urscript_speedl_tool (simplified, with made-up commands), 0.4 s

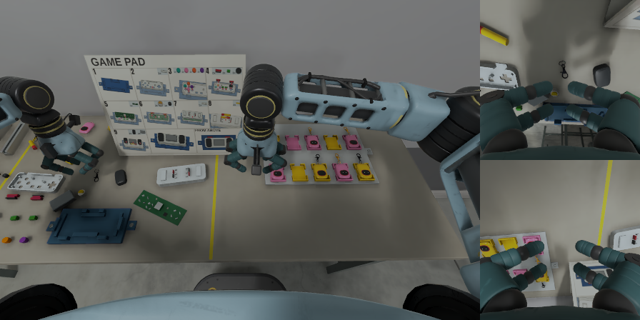R 36 435 273, 0 100 0, -100 0 7, 38, tips 18 -27 111, 19 27 111, -19 27 111, -19 -27 111. L -431 486 290, 0 98 -21, 100 2 6, 18, tips 18 17 109, 19 -17 109, -19 -16 110, -19 17 109. Base. Head 0 56. Camera 1317, 0 83 56, 100 0 0

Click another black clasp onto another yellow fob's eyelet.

right: speedl(in_tool([0.000, 0.000, 0.000, 0.00, 0.00, 0.00]), a=5)
right: rq_move(169)
right: set_thumb([0.000, 0.000, 0.000])
right: set_index([0.000, 0.000, 0.000])
right: set_middle([0.000, 0.000, 0.000])
right: set_ring([0.000, 0.000, 0.000])
left: speedl(in_tool([0.003, 0.003, 0.032, -0.01, 0.01, -0.06]), a=5)
left: rq_move(216)
left: set_thumb([0.000, 0.000, 0.000])
left: set_index([0.000, 0.000, 0.000])
left: set_middle([0.000, 0.000, 0.000])
left: set_ring([0.000, 0.000, 0.000])
set_base([0.000, 0.000, 0.000])
set_head([0.00, 0.00])
